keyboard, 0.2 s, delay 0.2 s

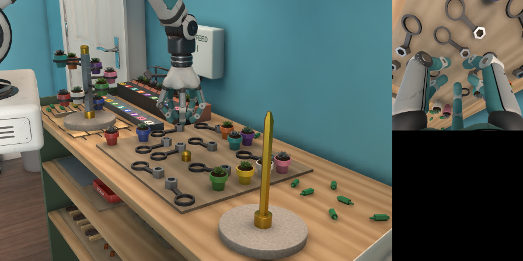R -39 384 1214, 0 100 -1, 93 0 37, 44, tips 0 -33 145, 27 -9 145, 17 23 145, -17 23 145, -27 -9 144. Camera 504, 0 33 94, 100 0 0

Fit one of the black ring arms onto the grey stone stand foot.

> d1 f13 w8 e3 z9
